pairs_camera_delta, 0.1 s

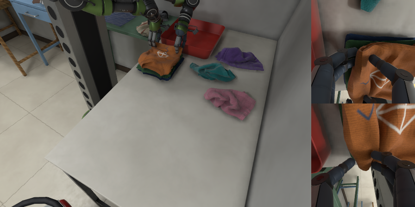R 1 -352 1067, 0 65 76, -47 67 -58, 30, tips 0 -24 145, 12 23 146, -12 23 146. L 127 -300 1024, -8 76 65, -45 55 -70, 20, tips 0 20 145, 12 -18 146, -12 -18 147. Base. Camera 659, 0 -65 -76

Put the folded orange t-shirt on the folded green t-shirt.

R: position x=+1 y=-12 z=-11 rotation rx=+0.0 ry=-0.4 rz=+0.4 grip=+1 thumb thumb_x=+0 thumb_y=+0 thumb_z=+0 index index_x=+0 index_y=+1 index_z=+0 middle middle_x=+0 middle_y=+1 middle_z=+0 | L: position x=+1 y=-13 z=-11 rotation rx=+1.0 ry=+0.3 rz=+0.4 grip=+1 thumb thumb_x=+0 thumb_y=+1 thumb_z=+0 index index_x=+0 index_y=+0 index_z=+0 middle middle_x=+0 middle_y=+0 middle_z=+0 | base forward=+0 left=+0 turn_left=+0.0
